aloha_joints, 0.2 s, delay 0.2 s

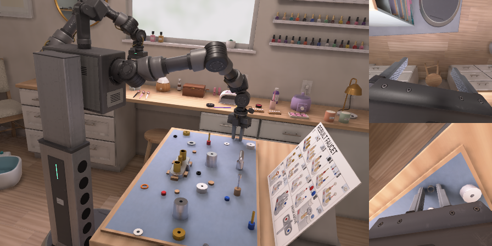R joints -33 114 -11 85 -45 23 -69, 358 -702 25, 0 1 -100, -20 -98 -1, 30. L joints 147 -10 -132 99 -28 48 -156, 457 -20 259, 0 0 -100, 0 100 0, 110. Torso joints 746. Base. Camera -998 -1032 619, 84 39 -36, 44 -89 6
[2.559, -0.171, -2.312, 1.720, -0.481, 0.838, -2.715, 1.00, -0.575, 1.985, -0.194, 1.487, -0.783, 0.410, -1.198, 0.27, 0.746, 0.000, 0.000, 0.000]

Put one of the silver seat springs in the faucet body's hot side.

[2.559, -0.172, -2.312, 1.719, -0.481, 0.838, -2.715, 1.00, -0.578, 1.988, -0.193, 1.492, -0.785, 0.402, -1.193, 0.12, 0.746, 0.000, 0.000, 0.000]
